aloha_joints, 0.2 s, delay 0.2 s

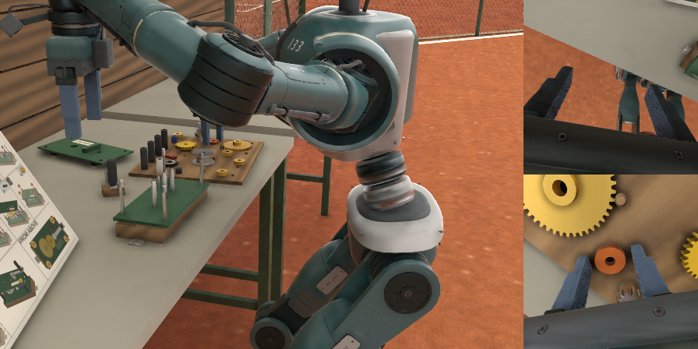R joints 77 90 -97 94 -92 71 -139, 351 -538 24, -1 -1 -100, 60 80 -1, 45. L joints 118 62 -91 101 -72 110 -138, 416 322 317, 0 0 -100, 0 -100 0, 80. Torso joints 347. Base. Camera 118 1154 559, 5 -93 -35, -100 -6 2
[2.051, 1.083, -1.594, 1.755, -1.261, 1.921, -2.414, 0.73, 1.337, 1.565, -1.685, 1.639, -1.602, 1.235, -2.422, 0.41, 0.347, 0.000, 0.000, 0.000]

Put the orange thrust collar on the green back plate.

[2.051, 1.083, -1.594, 1.755, -1.261, 1.921, -2.414, 0.73, 1.334, 1.564, -1.686, 1.638, -1.603, 1.228, -2.422, 0.20, 0.347, 0.000, 0.000, 0.000]
